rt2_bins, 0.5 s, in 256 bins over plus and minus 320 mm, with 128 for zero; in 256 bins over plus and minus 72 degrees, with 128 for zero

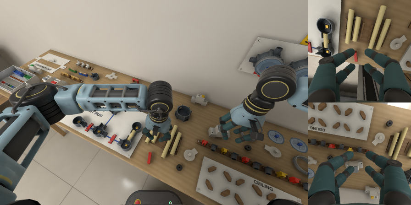R 324 -272 1044, -12 5 -99, 26 97 1, 23, tips 19 -19 131, 19 20 131, -19 20 131, -19 -20 131. L 347 -14 992, -1 1 -100, -24 -97 -1, 19, tips 19 18 131, 19 -17 131, -19 -17 131, -19 18 131. Base. Head 0 52. Camera 129 -2 1476, 61 0 -79, 0 -100 0

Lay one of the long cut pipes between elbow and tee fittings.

0 121 79 136 125 118 134 202 128 128 128 128 128 128 128 128 128 128 128 128 131 102 113 128 128 114 211 128 128 128 128 128 128 128 128 128 128 128 128 128 128 128 128 128
